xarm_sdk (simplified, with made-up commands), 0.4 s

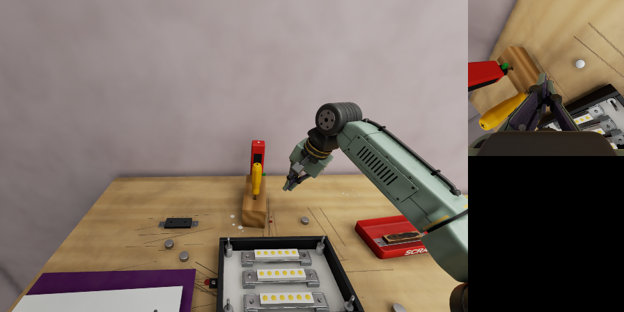R 759 -177 137, 31 21 -93, -64 -68 -37, 0. Base. Camera 247 -1 514, 88 -1 -48, -1 -100 0
arm.set_servo_cartesian([759.4, -177.2, 136.7, -158.4, -4.0, -44.9])
arm.set_gripper_position(0)
base.move(0.0, 0.0, 0.0)

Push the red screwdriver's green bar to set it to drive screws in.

arm.set_servo_cartesian([846.6, -169.5, 144.9, -152.6, -12.8, -18.6])
arm.set_gripper_position(1)
